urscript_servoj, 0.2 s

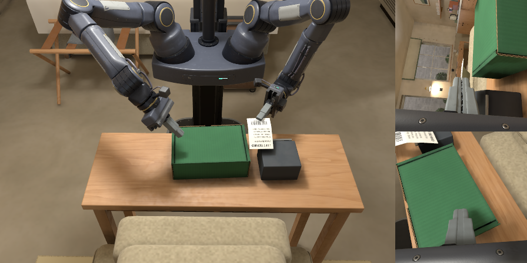R joints 37 54 56 91 146 -42 -52, 558 -92 154, 19 64 -75, 96 -29 0, 0. L joints 19 52 -13 131 -58 -87 79, 464 172 129, 84 -54 -5, -7 -1 -100, 0. Torso joints 528. Base. Camera 1315 -9 958, -69 -2 -72, -2 100 -1
servoj([0.6401, 0.9471, 0.9712, 1.5919, 2.5523, -0.7369, -0.9162]) # right
rq_move(255) # right
servoj([0.3363, 0.9059, -0.2338, 2.2886, -1.0183, -1.5113, 1.3739]) # left
rq_move(254) # left
set_torso([0.528])
set_base([0.000, 0.000, 0.0000])

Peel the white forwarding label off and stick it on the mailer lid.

servoj([0.6400, 0.9480, 0.9706, 1.5925, 2.5517, -0.7355, -0.9164]) # right
servoj([0.1942, 0.9209, -0.1444, 2.3342, -0.7976, -1.4373, 1.3515]) # left
set_torso([0.529])
set_base([0.000, 0.000, -0.0001])
